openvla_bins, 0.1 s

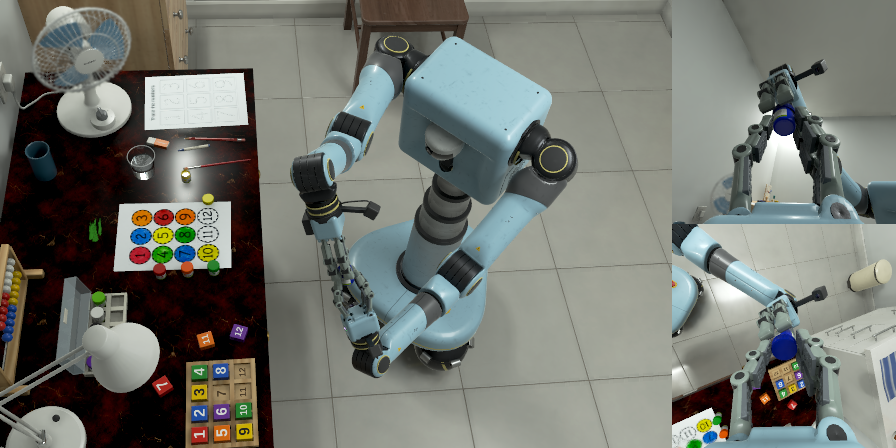R 16 91 1566, 26 81 53, -14 57 -81, 30. L 22 109 1581, -24 -81 -53, 91 -38 16, 25. Camera 1753, 7 -55 -83

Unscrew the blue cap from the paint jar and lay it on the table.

128 128 128 117 96 106 3 128 128 128 134 146 141 0
